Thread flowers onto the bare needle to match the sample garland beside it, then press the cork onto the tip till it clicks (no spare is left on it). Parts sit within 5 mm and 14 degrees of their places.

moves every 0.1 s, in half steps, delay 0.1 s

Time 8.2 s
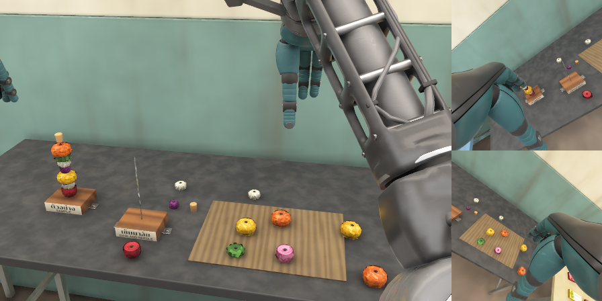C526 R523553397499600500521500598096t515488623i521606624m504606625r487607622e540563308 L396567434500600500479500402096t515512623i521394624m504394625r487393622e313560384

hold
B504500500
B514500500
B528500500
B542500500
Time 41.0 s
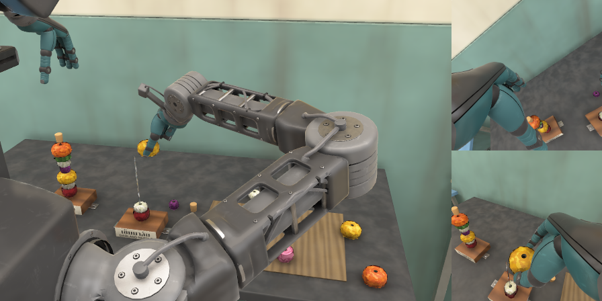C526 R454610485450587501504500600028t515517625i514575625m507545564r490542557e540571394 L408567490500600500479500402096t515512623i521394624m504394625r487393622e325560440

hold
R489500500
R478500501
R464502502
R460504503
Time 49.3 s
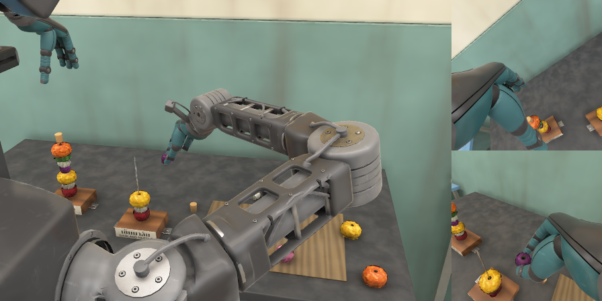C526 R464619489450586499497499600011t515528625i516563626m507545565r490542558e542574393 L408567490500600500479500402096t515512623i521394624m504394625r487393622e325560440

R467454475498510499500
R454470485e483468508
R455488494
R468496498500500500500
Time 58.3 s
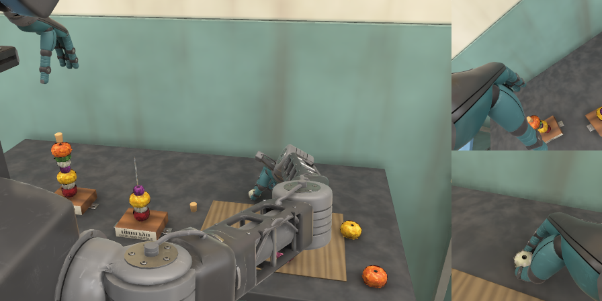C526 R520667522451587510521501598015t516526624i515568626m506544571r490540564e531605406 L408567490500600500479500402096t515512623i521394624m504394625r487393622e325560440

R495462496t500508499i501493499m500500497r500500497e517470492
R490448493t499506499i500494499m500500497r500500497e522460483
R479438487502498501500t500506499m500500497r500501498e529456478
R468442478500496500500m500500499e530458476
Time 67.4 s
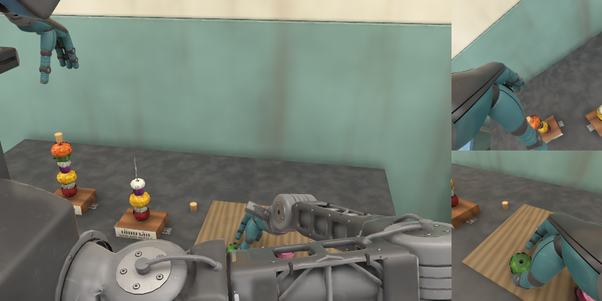C526 R505664459450587502503500600032t515514625i515579626m506543574r490540566e559590356 L408567490500600500479500402096t515512623i521394624m504394625r487393622e325560440

R498506499
hold
hold
R502502501t500512500i500487500
hold
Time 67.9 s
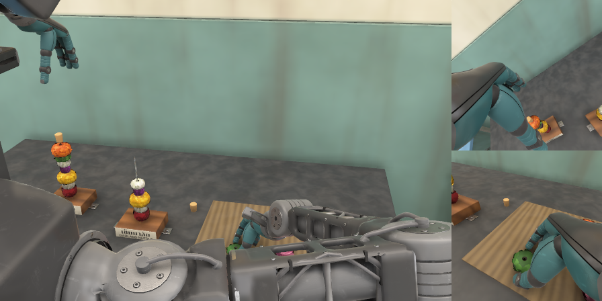C526 R504665459450587502503500600032t515515625i515579626m506543574r490540566e559590356 L408567490500600500479500402096t515512623i521394624m504394625r487393622e325560440

Rt500512499i501486499
R500502500t499505499i500496499
Rt499505498i501492498m500500499
Rt499508498i501489497m500500497r500500497
R500494500
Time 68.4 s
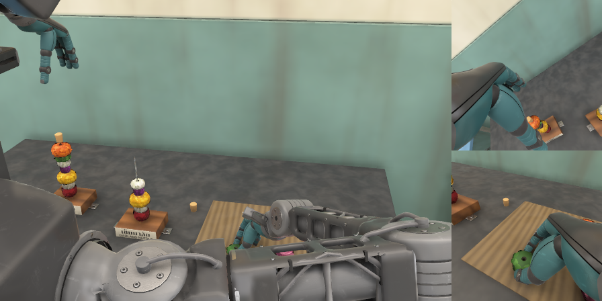C526 R505666459450587502503500600020t516521625i515570626m506543574r490540566e559590356 L408567490500600500479500402096t515512623i521394624m504394625r487393622e325561440

R498482499t500507499i501492499m500500497r500500497
R495460502t500505499i501494499m500500497r500500497
R491444507m500500497r500501498
R481436514t501506499
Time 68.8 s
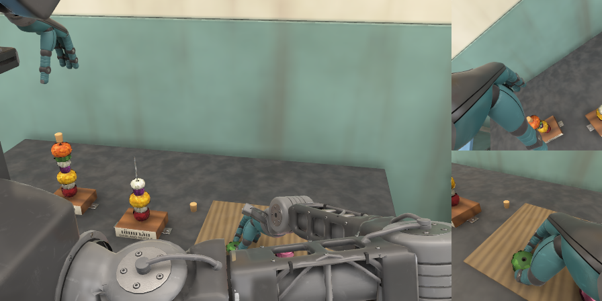C526 R504661459450587502503500600021t515521624i515569626m506543570r490540561e559589354 L408567490500600500479500402096t515512623i521394624m504394625r487393622e325561440

R470434520
R458436528
R450438531
R447440532
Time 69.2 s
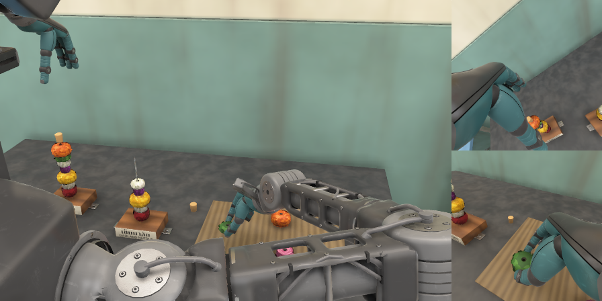C526 R498648463450587502503500600021t516520624i515569626m506543568r490541561e558585359 L408567490500600500479500402096t515512623i521394624m504394625r487393622e325560440

R447440532
R447442534
R447440534
R447440534
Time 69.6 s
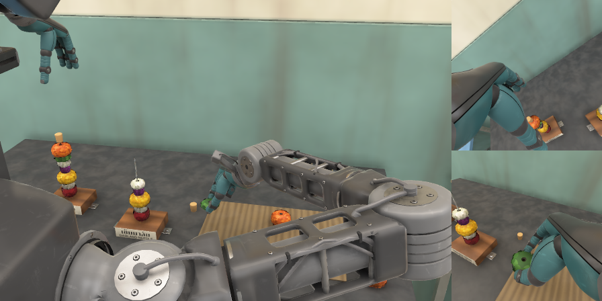C526 R487636470450587502503500600021t516520624i515568626m506543568r490541561e555580368 L408567490500600500479500402096t515512623i521394624m504394625r487393622e325560440

R449440533
R449440533
R447442532e474464546
R447440534e470458546
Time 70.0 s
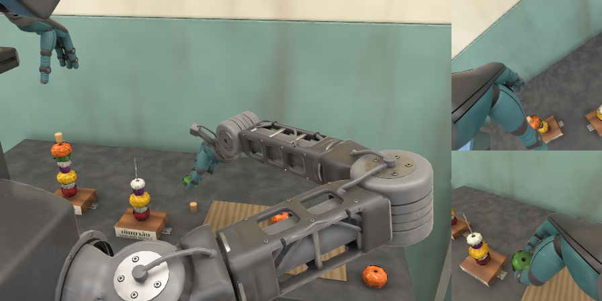C526 R477624477450587502503500600021t516520624i515568626m506543568r490541561e551574377 L408567490500600500479500402096t515512623i521394624m504394625r487393622e325560440

R447442532
R444450529
R440458524
R438472519
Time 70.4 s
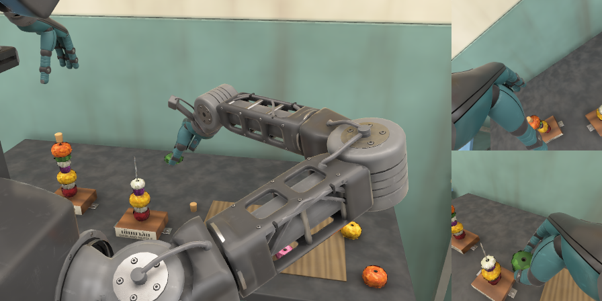C526 R466613483450587502503500600021t516520624i515568626m506543568r490541561e544568386 L408567490500600500479500402096t515512623i521394624m504394625r487393622e325560440

R440484514
R452494506
R469498502e483484515
R487500501e491488505
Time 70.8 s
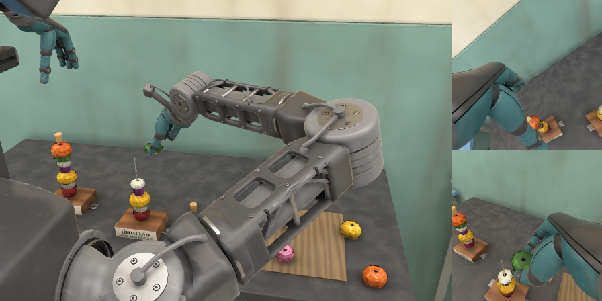C526 R455610485450587502503500600021t516520624i515568626m506543568r490541561e539565392 L408567490500600500479500402096t515512623i521394624m504394625r487393622e325560440

Re497494501
R500502500
hold
hold
R489500500
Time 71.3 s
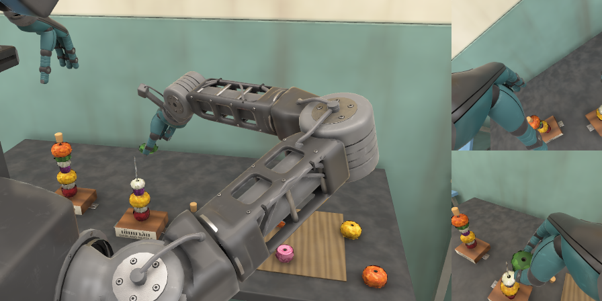C526 R454610485450587502503500600021t516520624i515568626m506543568r490541561e539564392 L408567490500600500479500402096t515512623i521394624m504394625r487393622e325560440

R478500501
R466502503
R464504504
R466512503
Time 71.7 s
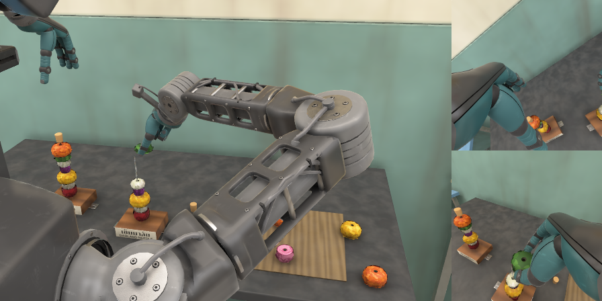C526 R449611485450587502503500600021t516520624i515568626m506543568r490541561e536563395 L408567490500600500479500402096t515512623i521394624m504394625r487393622e325560440

R476518501
R487520499
R496516500
R500518500
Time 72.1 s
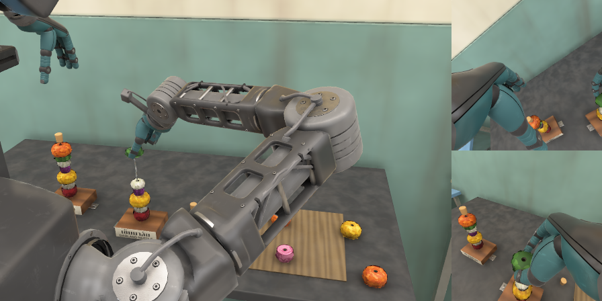C526 R445614486450586502503500600021t516520624i515568626m506543568r490541561e534564398 L408567490500600500479500402096t515512623i521394624m504394625r487393622e325560440

R502524501t502507499i500495499
R500532500e498506504
R500540500e498508506
R500548500e500512506
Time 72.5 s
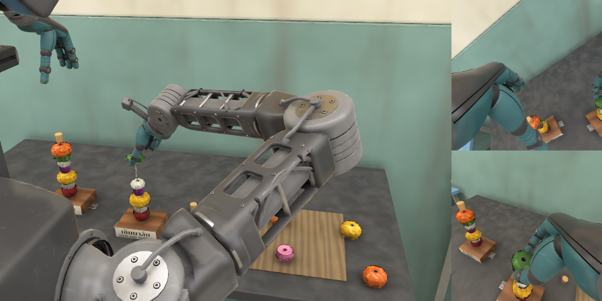C526 R445619486450586502503500600021t517520624i515569626m506543568r490541561e534565398 L408567490500600500479500402096t515512623i521394624m504394625r487393622e325560440

R500554500
R500546500
R500532500
R500520500t499506499
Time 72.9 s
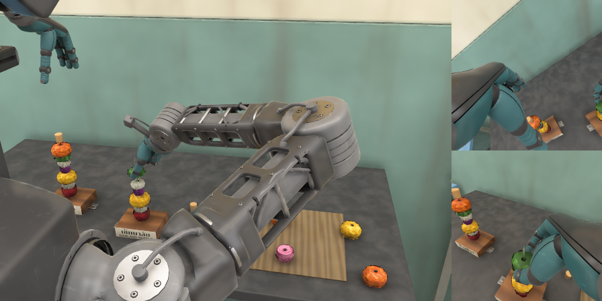C526 R445628486450587502503500600020t517521624i515569626m506543568r490541561e534569400 L408567490500600500479500402096t515512623i521394624m504394625r487393622e325560440

R501514498
R500508500
hold
hold
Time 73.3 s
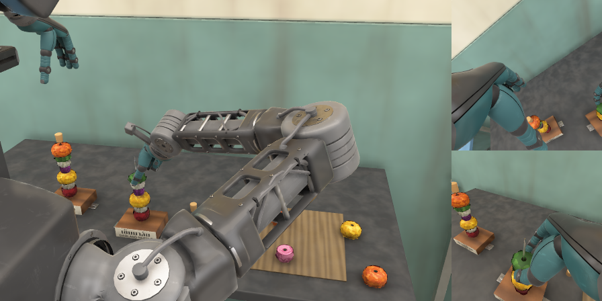C526 R445631486450586502503500600020t516521624i515569626m506543568r490541561e534569400 L408567490500600500479500402096t515512623i521394624m504394625r487393622e325560440

hold
R501500498t500503500i501497500
R503500499t499500500i500499500
R504500500t500498500i500502500
R506498500t500496500i500504500
